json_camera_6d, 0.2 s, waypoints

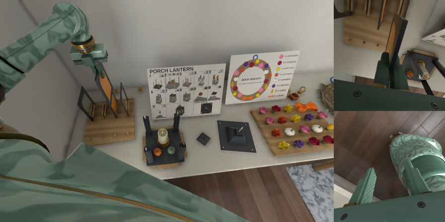R 326 428 427, 1 57 82, -51 71 -48, 48. L -272 -147 593, 2 56 83, 99 -14 7, 4. Base. Head 24 55. Camera 754, 0 -57 -82
{"right": {"position": [0.326, 0.428, 0.427], "rotation": [0.860, 0.416, -0.296, -0.511, 0.712, -0.482], "gripper": 0.048}, "left": {"position": [-0.272, -0.147, 0.593], "rotation": [-0.152, -0.815, 0.559, 0.988, -0.135, 0.071], "gripper": 0.004}, "base": [0.000, 0.000, 0.000], "head": [0.413, 0.964]}

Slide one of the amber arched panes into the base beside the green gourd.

{"right": {"position": [0.326, 0.428, 0.427], "rotation": [0.860, 0.417, -0.295, -0.511, 0.712, -0.482], "gripper": 0.048}, "left": {"position": [-0.220, -0.132, 0.574], "rotation": [-0.144, -0.807, 0.573, 0.989, -0.133, 0.061], "gripper": 0.000}, "base": [0.000, 0.000, 0.000], "head": [0.413, 0.962]}
